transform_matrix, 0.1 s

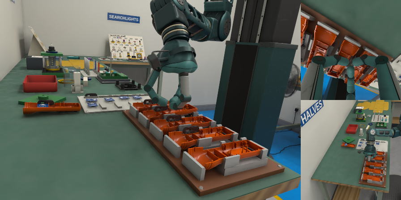R 311 185 70, 0 -6 -100, 8 -99 6, 12, tips 0 -15 136, 12 7 135, -12 7 135. Base. Camera 537 634 225, -35 -90 -27, -94 34 8
matrix: 0.996 0.085 -0.001 0.311 0.084 -0.994 -0.063 0.185 -0.007 0.062 -0.998 0.070; gripper: 0.012; thumb: 0.000 -0.015 0.136; index: 0.012 0.007 0.135; middle: -0.012 0.007 0.135
base: 0.000 0.000 0.000

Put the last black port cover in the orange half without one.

matrix: 0.996 0.086 -0.002 0.337 0.085 -0.994 -0.069 0.127 -0.007 0.068 -0.998 0.069; gripper: 0.013; thumb: 0.000 -0.015 0.137; index: 0.012 0.007 0.136; middle: -0.013 0.008 0.136
